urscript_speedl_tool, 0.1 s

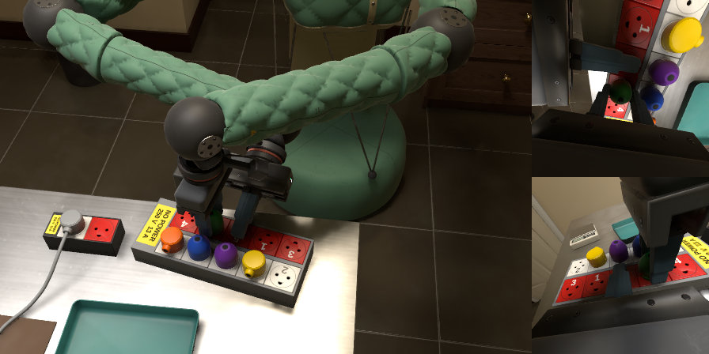R -60 783 564, -32 33 -89, -94 1 34, 0. L -107 776 582, 0 100 0, -33 0 -94, 36. Camera 836, -2 76 65, 100 2 0

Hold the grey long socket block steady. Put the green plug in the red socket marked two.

speedl(in_tool([0.000, 0.000, 0.000, 0.00, 0.00, 0.00]), a=5) # right
rq_move(255) # right
speedl(in_tool([0.000, 0.000, 0.000, 0.02, 0.02, 0.00]), a=5) # left
rq_move(138) # left
